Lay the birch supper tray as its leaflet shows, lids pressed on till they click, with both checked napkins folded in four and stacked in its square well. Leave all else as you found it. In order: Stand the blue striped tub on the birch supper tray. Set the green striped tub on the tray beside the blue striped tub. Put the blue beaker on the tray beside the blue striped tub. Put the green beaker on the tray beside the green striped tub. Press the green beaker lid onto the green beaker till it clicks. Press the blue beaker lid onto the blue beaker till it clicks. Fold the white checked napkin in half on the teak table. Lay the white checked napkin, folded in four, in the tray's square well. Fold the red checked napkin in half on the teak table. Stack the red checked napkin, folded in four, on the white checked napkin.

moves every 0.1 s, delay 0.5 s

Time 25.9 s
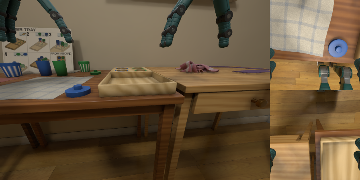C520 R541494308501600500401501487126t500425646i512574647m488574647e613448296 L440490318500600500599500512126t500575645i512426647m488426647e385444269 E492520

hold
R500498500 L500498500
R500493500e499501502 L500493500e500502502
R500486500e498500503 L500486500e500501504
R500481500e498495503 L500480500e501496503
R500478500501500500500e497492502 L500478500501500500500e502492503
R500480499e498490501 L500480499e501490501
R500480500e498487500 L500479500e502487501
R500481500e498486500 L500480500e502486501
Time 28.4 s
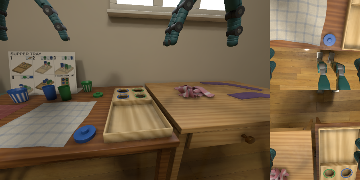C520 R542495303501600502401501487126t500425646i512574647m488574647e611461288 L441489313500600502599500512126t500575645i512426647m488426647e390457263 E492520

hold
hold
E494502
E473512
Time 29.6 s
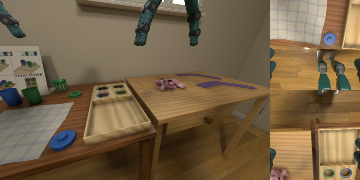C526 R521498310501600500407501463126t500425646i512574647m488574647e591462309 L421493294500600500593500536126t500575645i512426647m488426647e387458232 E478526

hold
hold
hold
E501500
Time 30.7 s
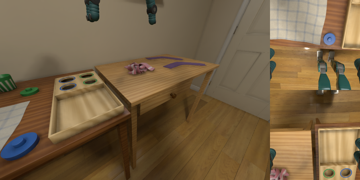C532 R503495312501600500417501444126t500425646i512574647m488574647e572460326 L409490276500600500584500555126t500575645i512426647m488426647e388455208 E466532

E642500
L500500500 E625500
E598500
E564500
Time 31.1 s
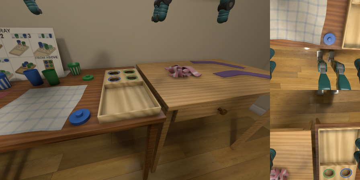C532 R541495303501600500401501486126t500425646i512574647m488574647e609460286 L441490313500600500599500512126t500575645i512426647m488426647e392455260 E492532

hold
hold
hold
hold
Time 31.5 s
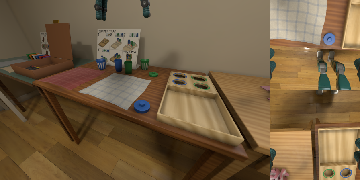C532 R577495273501600500408501540126t500425646i512574647m488574647e626460222 L495490333500600500591500459126t500575645i512426647m488426647e427455313 E523532

hold
hold
R500501501t500501500i500499500m500499500 L498501500
R498506509t500509500i500491500m500491500e498498507 L488505498e486494498
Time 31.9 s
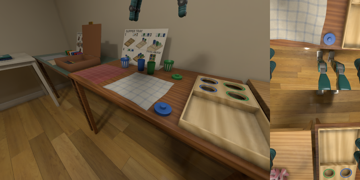C532 R585495256501600499419501559126t500425646i512574647m488574647e622460196 L519490332500600500580500440126t500575645i512426647m488426647e448455328 E536532

R496513519t500512500i500488500m500488500e496495514 L476511496e472493497
R493518530t500511500i500489500m500489500e493493521 L464515495
R492524537t500503501i500501500m500501500e491501529 L455521494
R492525540t500508502i500494501m500494501e489509533 L452521494
R492527541t500499499i500497499m500497499 L451523493
R492526541t500500498i500497499m500497499 L451521492
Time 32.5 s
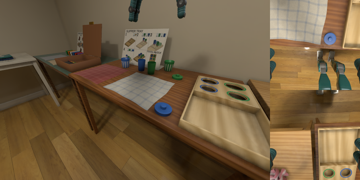C532 R585496257501600499419501559126t500428646i512571647m488571647e621460197 L517492332500600500580500440126t500575645i512426647m488426647e445454328 E536532

R492527541t500499499 L451521492
R491527541t500511501i500493501m500493501 L452521493
R491527541501500500500t500502500i500499500m500499500 L455520494
R492527541i500501500m500501500 L464516495
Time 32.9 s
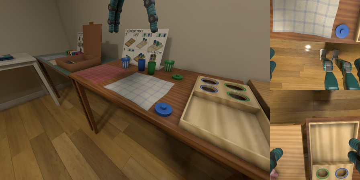C532 R582506272501600499419501559108t500438647i512563647m488563647e618460209 L499500330500600500580500440126t500575645i512426647m488426647e426454325 E536532

R492527541 L474512496
R492527540 L486506498
R493525538
R495519531
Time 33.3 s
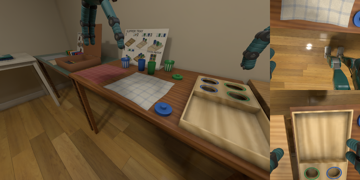C532 R579518290500600499419501559101t500441646i512558647m488558647e610467224 L478510326500600500580500440126t500575645i512426647m488426647e404451314 E536532

R496514521 L500500500
R498507511
hold
hold
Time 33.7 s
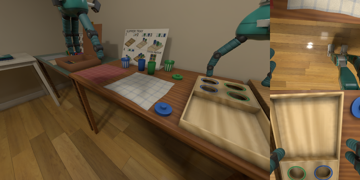C532 R575530308500600499419501559101t500441646i512559647m488559647e598473238 L466515325500600500580500440126t500575645i512426647m488426647e394446305 E536532

hold
hold
B501502501
B504505502
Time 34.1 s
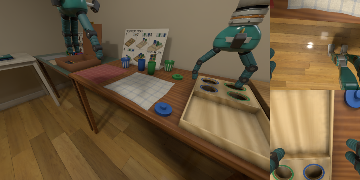C532 R574536318500600499419501559101t500440646i512559647m488559647e588475245 L466515325500600500580500440126t500575645i512426647m488426647e394446305 E536532

B507508504
B510511505
B512515507
B515518508
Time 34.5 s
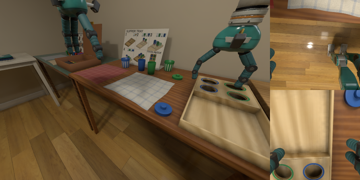C532 R574536318500600500419501559101t500440646i512559647m488559647e588475245 L466515325500600500580500440126t500575645i512426647m488426647e394446305 E536532

R499500501 B517521510
B519524511
B521526512
B524528513
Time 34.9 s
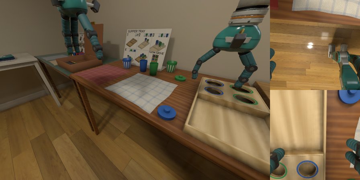C532 R574536318500600500419500559101t500440646i512559647m488559647e588475244 L466515325500600500580500440126t500575645i512426647m488426647e395446304 E536532

B525531514
B527533515
B528535516
B529536516
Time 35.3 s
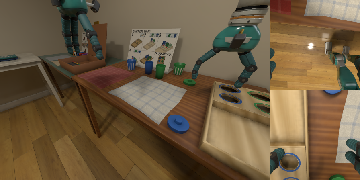C532 R574536318500600500419500559101t500440646i512559647m488559647e589475243 L466515325500600500580500440126t500575645i512426647m488426647e395446304 E536532

B530537517
B531538518
B532539518
B532540518
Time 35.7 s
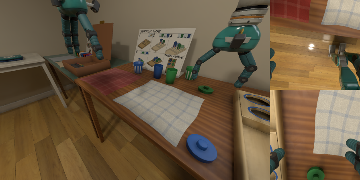C532 R574536318500600500419500559101t500440646i512559647m488559647e589475242 L466515325500600500580500440126t500575645i512426647m488426647e395446303 E536532

B532540518
L500500500 B531539518
B531538517
B530537517
